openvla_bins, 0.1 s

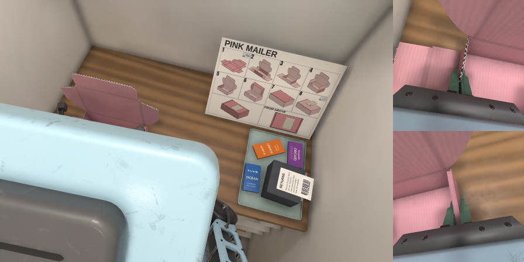R -196 54 944, 9 -15 99, 97 24 -5, 9. L -414 1 966, 7 -5 100, 96 26 -5, 2. Base. Camera 915, 6 -44 -90

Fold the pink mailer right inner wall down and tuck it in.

128 131 133 128 127 128 19 128 128 127 128 127 128 56 128 128 128
